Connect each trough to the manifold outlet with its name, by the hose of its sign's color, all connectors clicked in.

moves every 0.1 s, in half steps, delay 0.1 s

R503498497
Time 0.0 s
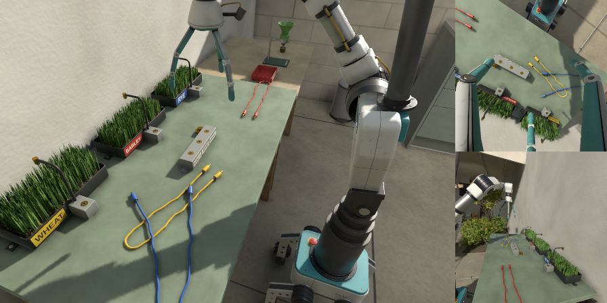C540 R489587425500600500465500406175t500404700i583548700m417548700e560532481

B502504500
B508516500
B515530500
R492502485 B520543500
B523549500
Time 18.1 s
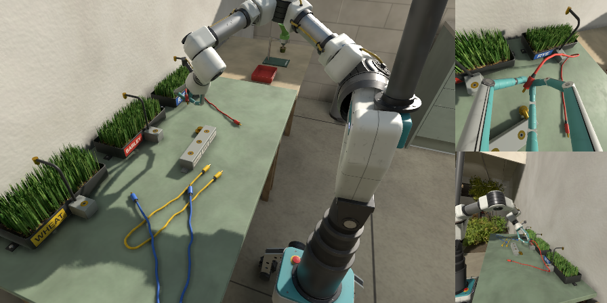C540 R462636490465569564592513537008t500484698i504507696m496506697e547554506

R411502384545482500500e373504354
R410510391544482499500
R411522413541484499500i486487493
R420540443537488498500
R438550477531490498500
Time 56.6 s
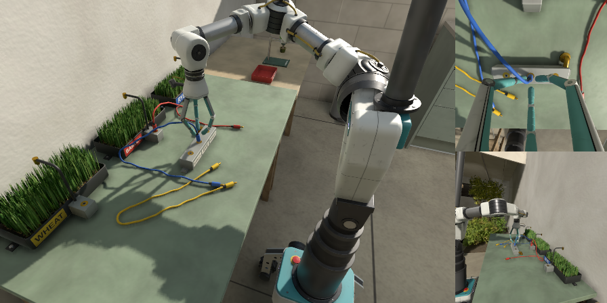C540 R477647453500600499576500565019t500484700i514508700m486508700e545565509

R496500496t500505498i496498498m504498498
R496500496t500513495i486492494m514492494
Rt500520492i477487489m523487489
Rt500520492i477487489m523487489
Ri477486489m523486489
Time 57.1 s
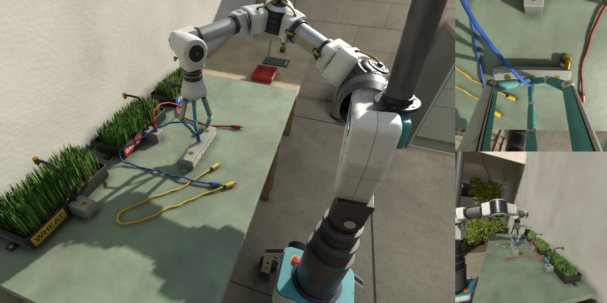C540 R475648453500600499576500565004t500492698i507504698m493505698e544565508

Ri478486489
Rt500518493i478487490m522487490
Ri479487490
R504498498m521487490
R508498497t500517493
R513498498i480488491m520488491
R513500498t500517494
R510502498
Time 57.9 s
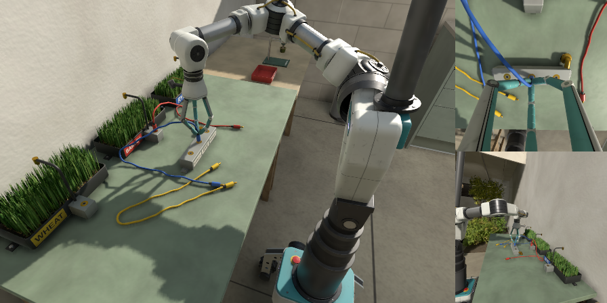C540 R476648453500600499576500565003t500492698i507505698m493505698e545565509

R504504498
R501508499
R501512499t500516494i481489492m519488492
R501518499t500515494i482489492m518489492e496502502
R503522500e494506500
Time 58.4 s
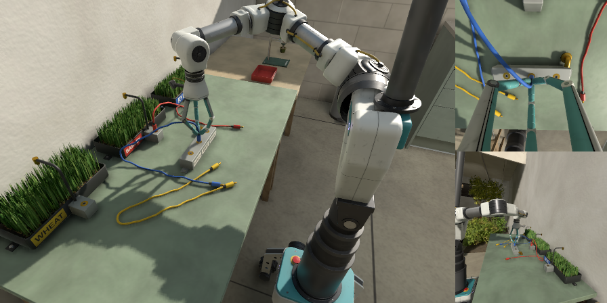C540 R477648453500600499576501565004t500493698i507505698m493505698e545565509

R501526501
R501530501t500516494i481488491m520488491
R502534504t500518493i479487490m521487490
R503532503t500519493i477486489m523486489
R504532501t500520492i476485488m524485488
